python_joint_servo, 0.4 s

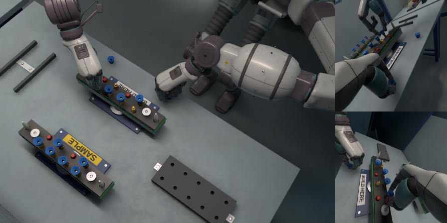R joints 137 48 -90 101 103 -60 -8, 770 -101 126, 0 0 -100, 50 87 0, 9, tips 22 37 153, 24 77 155, 9 55 79. L joints 135 55 -97 134 63 -64 55, 614 80 25, 1 2 -100, -85 53 0, 7, tips 21 -38 153, 24 -76 155, 9 -54 88. Torso joints 272. Base. Camera 1088 429 1058, -36 -27 -89, -63 78 2
right.servo_j([2.394, 0.837, -1.570, 1.759, 1.806, -1.044, -0.136])
right.gripper.move(0.009)
right.move_thumb(0.022, 0.037, 0.153)
right.move_index(0.024, 0.077, 0.155)
right.move_middle(0.009, 0.055, 0.079)
left.servo_j([2.360, 0.953, -1.693, 2.337, 1.103, -1.109, 0.956])
left.gripper.move(0.007)
left.move_thumb(0.021, -0.038, 0.153)
left.move_index(0.024, -0.076, 0.155)
left.move_middle(0.009, -0.054, 0.088)
torso.move(0.272)
base.move(0.000, 0.000, 0.000)

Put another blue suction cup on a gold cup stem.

right.servo_j([2.393, 0.836, -1.570, 1.759, 1.805, -1.043, -0.136])
right.gripper.move(0.011)
right.move_thumb(0.021, 0.035, 0.153)
right.move_index(0.023, 0.079, 0.155)
left.gripper.move(0.000)
left.move_thumb(0.023, -0.047, 0.151)
left.move_index(0.025, -0.068, 0.152)
left.move_middle(0.009, -0.054, 0.081)
